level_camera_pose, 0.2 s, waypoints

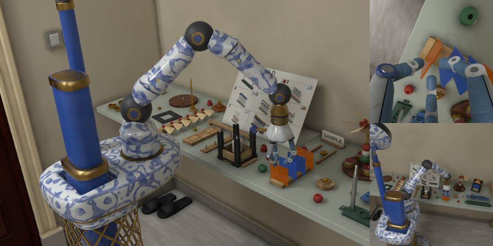R 269 792 1341, 0 100 0, 77 0 64, 28, tips 0 -22 147, 19 11 146, -19 11 147. Base. Camera 891, -3 42 91, 100 8 0
R567698585500600500577500564028t500500500i500500500m500500500 B500500500

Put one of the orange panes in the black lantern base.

R568702585500600500577500564028
